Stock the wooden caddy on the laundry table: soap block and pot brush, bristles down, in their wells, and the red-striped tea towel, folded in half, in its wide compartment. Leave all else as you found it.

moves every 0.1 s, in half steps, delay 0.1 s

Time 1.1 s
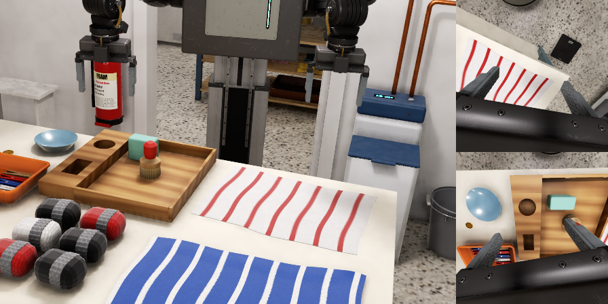C525 R435617576500600500600500493110e396540621 L570613569500600500600500493110e621537601

hold
B505500500
B518500500
B533500499
B546500499
B552500499
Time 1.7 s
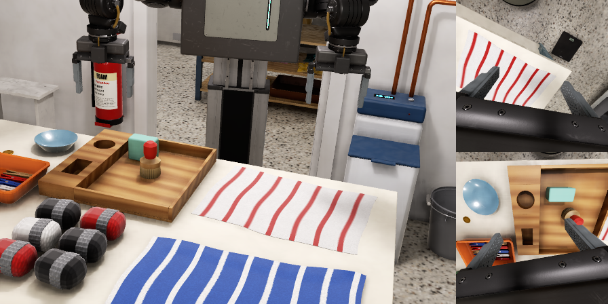C525 R434617565500600499600500493110e395540610 L569613558500600500600500492110e620537589

B552500499
B541500499
B527500500
hold
hold
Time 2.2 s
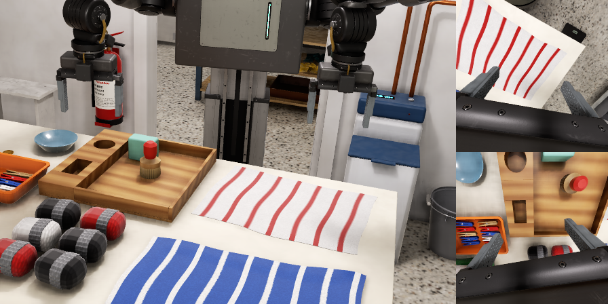C525 R432618544500600501600500492110e394540592 L567614537500600501600500492110e618537571

hold
hold
hold
hold
hold
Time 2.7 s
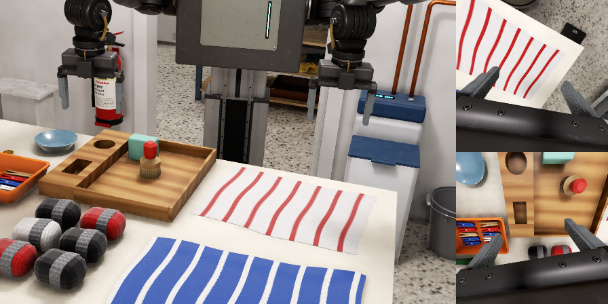C525 R432617546500600500600500492110e394540592 L568613539500600500600500492110e618537571

hold
hold
hold
R507506507500488500496e501490504
R516510517500474500489e503480507
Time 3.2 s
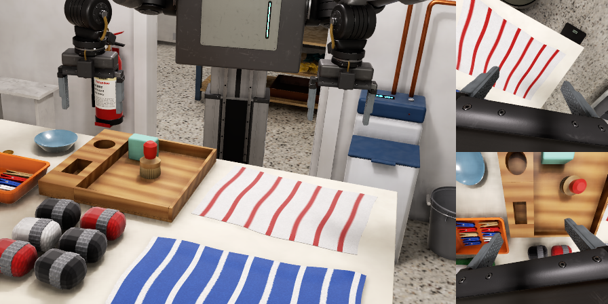C525 R432618547500600500600500495110e394540592 L568613539500600500600500492110e618537571

R528512531500458500500e507472509
R534514540500450500484e509470507
R536518544500444500500e507478505
R536518542500442500493e506490501
R536520540500442498500e507498497
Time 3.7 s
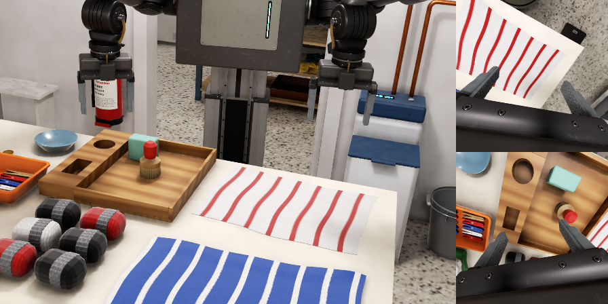C525 R439621555500600500595501532085e395534593 L568613539500600500600500492110e618537571

R536520542500442498493
R536520542500444500500
R536520544500444500492
R536518542502444500500
R536520542502442500494
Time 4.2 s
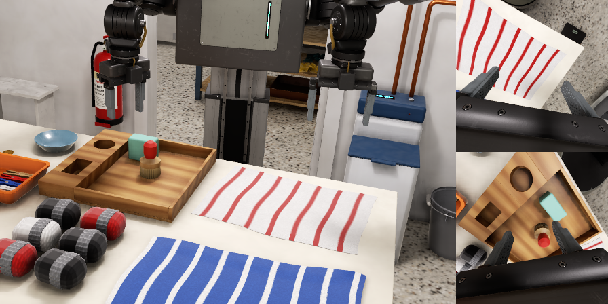C525 R448626565500600500567500574069e397535592 L568613539500600500600500492110e618537571

R536530540500444500500
R534542540500448498500e522518477
R522546528500464498500
R510544516500480500500
R503528505
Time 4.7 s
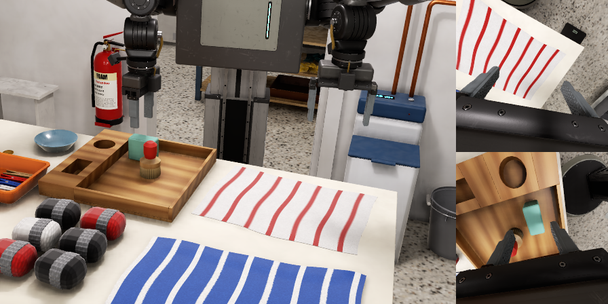C525 R456636574500600500531500595063e402540586 L568613539500600500600500492110e618537571

hold
hold
hold
R500512500
R500528500
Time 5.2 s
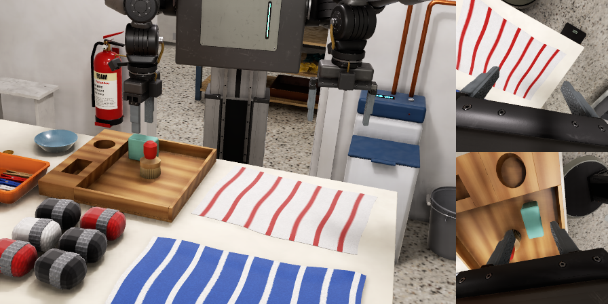C525 R456638574500600500530500595063e403541585 L568613539500600500600500492110e618537571

R502548502
R502558502
R502554502
R500540502
R500520502
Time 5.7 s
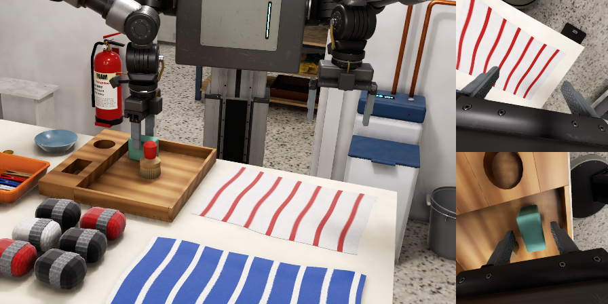C525 R456650575500600500530500595063e404550581 L568613539500600500600500492110e618537571

hold
hold
R502500500500500500460
R500500500500500500460
R500500500500500500460
R500500500500500500460
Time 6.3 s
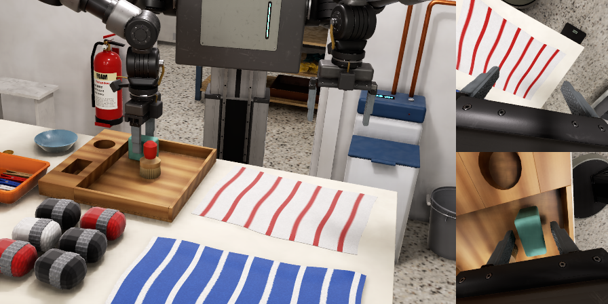C525 R457652575500600500530500595052e404552581 L568613539500600500600500492110e618537571

R500500500500500500460
R500500500500500500490
R500500500500500500490
R500500500500500500490
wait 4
R500480500e503478505
R500454500
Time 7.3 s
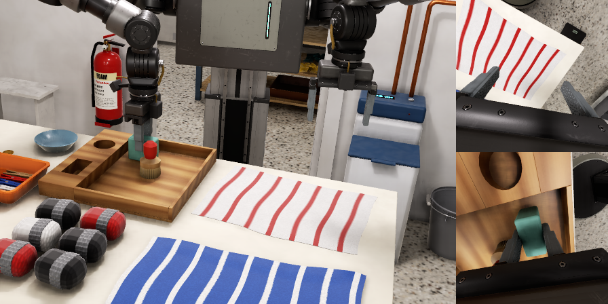C525 R456651575500600500530500595036e404551581 L568613539500600500600500492110e618537571

R500420500
R498398500500498500500
R487398490500484500500
R475418480502466500500e479444541
R462450470502452500500e474468535
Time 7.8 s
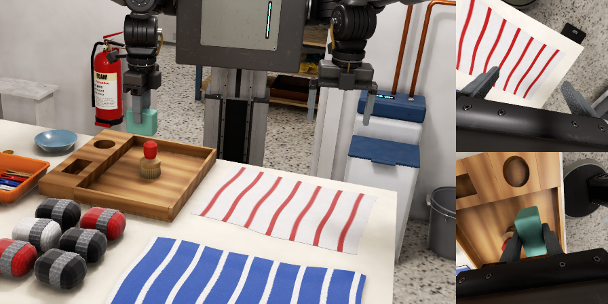C525 R454629573500600500519500598036e400535589 L568613539500600500600500492110e618537571

R455478463500444500500e476488525
R453496462500440500500e477502517
R455500461500440500500e480504513
R455500463500440500500e482506511
R455498463498440500500e484504512
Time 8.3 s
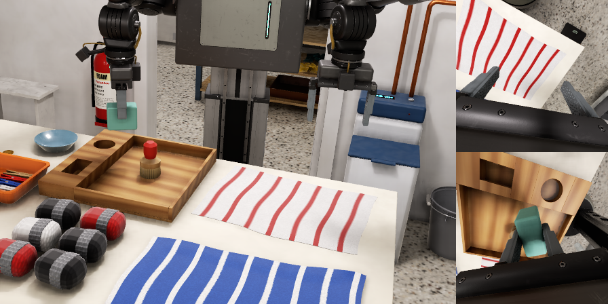C525 R444627564500600501474499597036e395534593 L568613539500600500600500492110e618537571

R453498462498438500500e488502510
R453498462498440500500e491500509
R455500463500440502500
R455500463500440502500
R455506463500440500500
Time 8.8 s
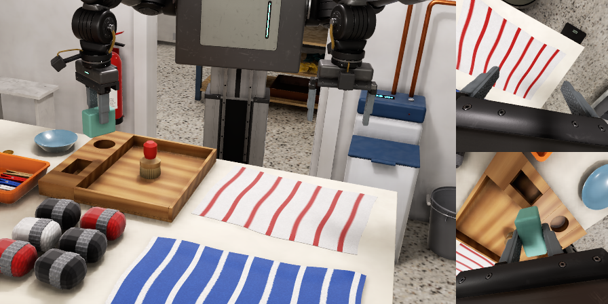C525 R432627555500600501429499570036e392535596 L567613539500600500600500492110e618537571

R455516463498440500500
R458540467498444500500
R464562472498452500500e493550483
R476568482500470500500
R491556493
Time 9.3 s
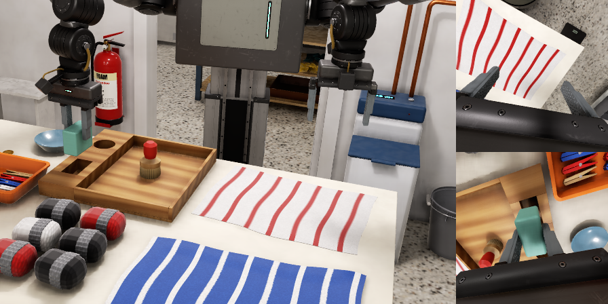C525 R422636546500600501405500531036e391541594 L568613539500600500600500492110e618537571

R500530500
R502510502
hold
hold
hold
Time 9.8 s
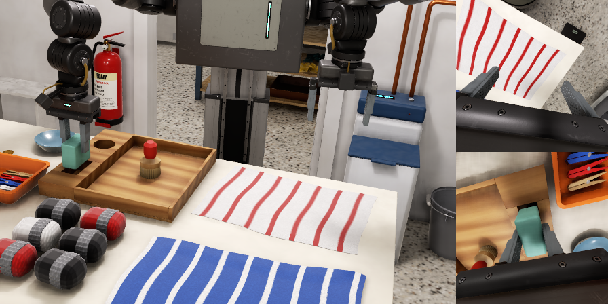C525 R422642546500600501404500529036e391546592 L568613539500600500600500492110e618537571

R500508498
R500520498e497522495
R502532500e493536495
R500538502e493536495
R500536502
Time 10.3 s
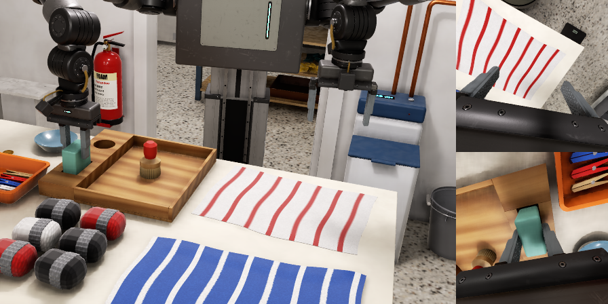C525 R422647546500600501404500529036e390550591 L568613539500600500600500492110e618537571

R500528500
hold
hold
R500500502
hold
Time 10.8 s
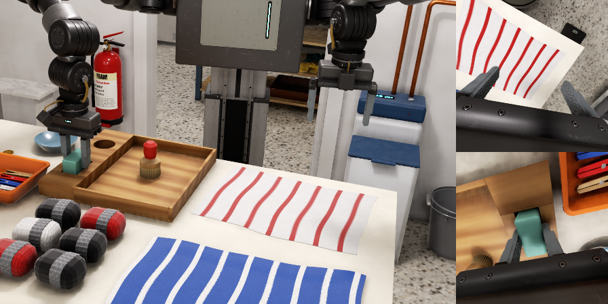C525 R422651546500600501404500529036e390554590 L568613539500600500600500492110e618537571

R500500500
R500500500500498500520
hold
hold
hold
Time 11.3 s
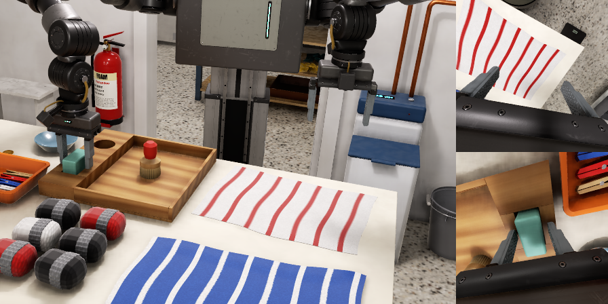C525 R422652546500600500404500528056e390554590 L568613539500600500600500492110e618537571

R500490500
R500474500
R506446501
R516416504500502500500
R541412508500504500500
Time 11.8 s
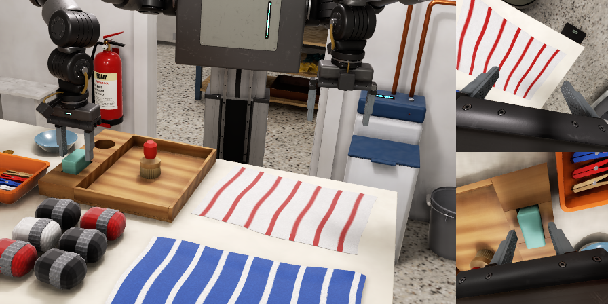C525 R422644546500600500404500528056e390551591 L568613539500600500600500492110e618537571

R576438516500506500500
R604468520502508500500e549472471
R616486522502508500500
R618494522502508500503
R616498522500508500500
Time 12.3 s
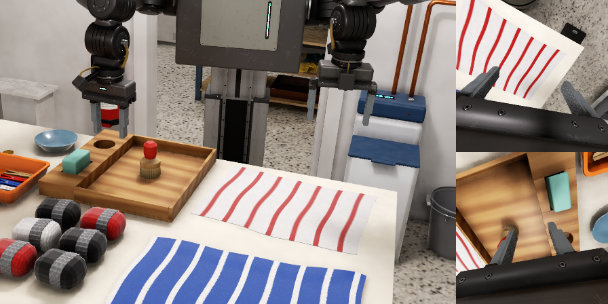C525 R447633551500600500406500535056e401542585 L568613539500600500600500492110e618537571

R598498519500508500500
R573498515500506500500
R541498510
R517500505
hold
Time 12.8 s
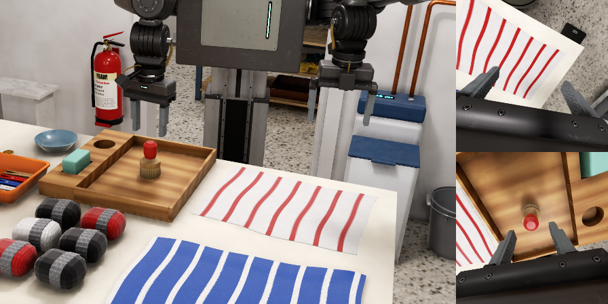C525 R463632554499600500408499539059e412542580 L568613539500600500600500492110e618537571

hold
hold
R500512500
R498528500
R498548500e502526490
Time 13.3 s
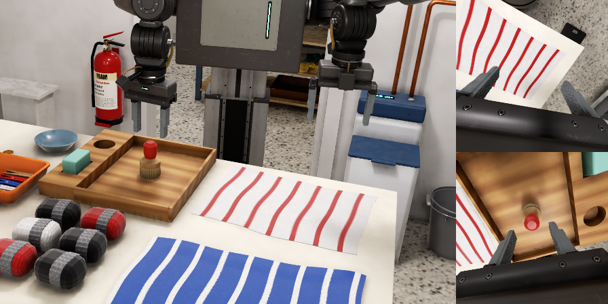C525 R463635554500600500408500538059e412544579 L568613539500600500600500492110e618537571

R498560498e504536486
R500554500e504534488
R500540500e501526492
R500518500
R500506500
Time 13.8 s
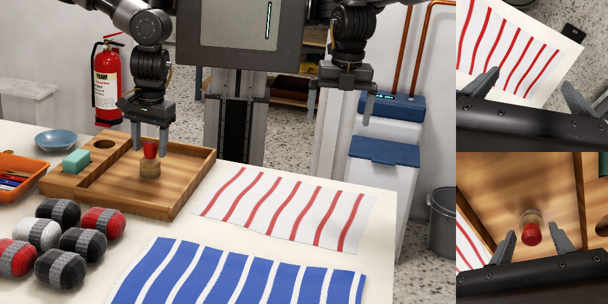C525 R463646554500600501408500538059e413550577 L568613539500600500600500492110e618537571

hold
R500500500500500500460
R500500500500500500460
R500500500500500500460
hold
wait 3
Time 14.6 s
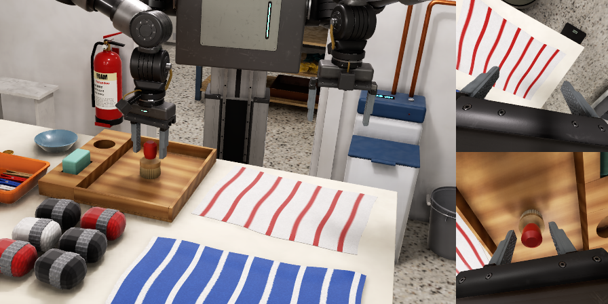C525 R463646554500600500408500538052e413551576 L568613539500600500600500492110e618537571

R500500500500500500460
R500500502500500500469
hold
hold
hold
R500484500 L500500500500516500500e497482506
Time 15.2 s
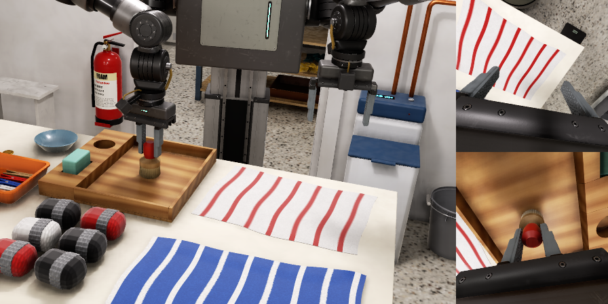C525 R463646554500600500408500538031e413551576 L568613539500600500600500492110e618537571

R498468502 L500500500500538500500e492462513
R486442510500502500500 L500498502500568500500e484442522
R468432525500504500500 L500498502500590500500e485450520
R442446546500506500500 L500496502500602500500
R422476561500506500500 L500498502500604500500
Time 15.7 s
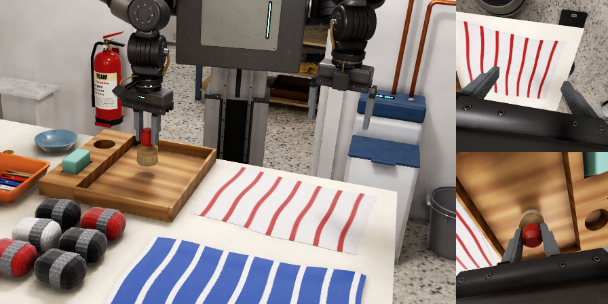C525 R460636556500600500408500540031e409544580 L568613539500600500588500453110e616528574

R413496568502508500500 L498500500500604500500e495486507
R411500567502508500500 L498500500500604500500
R413500568502508500500 L500500500500606500500
R422502563500506500500 L500498502500600500500
R442510546500506500500e447510553 L502500500500582500500
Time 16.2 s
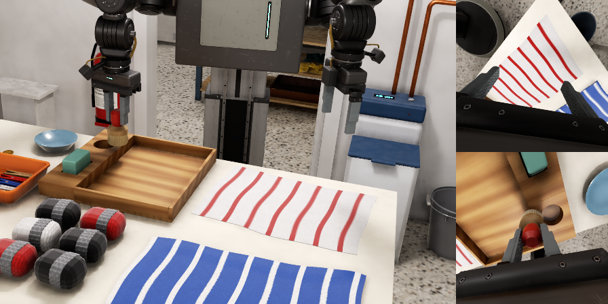C525 R437633573500600500411500546030e384544600 L568613539500600500507500400110e614524576

R470520524 L502500500500554500500
R491516507 L502502498500528500500
hold
hold
R500498502
